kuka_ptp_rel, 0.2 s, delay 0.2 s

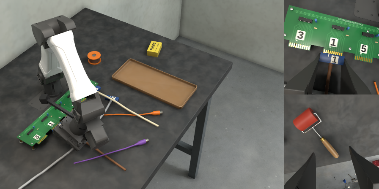R joints 0 22 78 77 88 1, 397 -293 920, 4 4 -100, 3 100 4, 75. L joints 26 24 111 73 77 24, 215 164 826, -50 -1 -86, -2 100 0, 47. Camera 870 -367 1775, -38 60 -71, 84 54 0

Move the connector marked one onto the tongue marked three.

L: PTP_REL {A1 0.83, A2 0.00, A3 -0.73, A4 -0.08, A5 1.41, A6 -2.68}
L: GRIP(37.4)
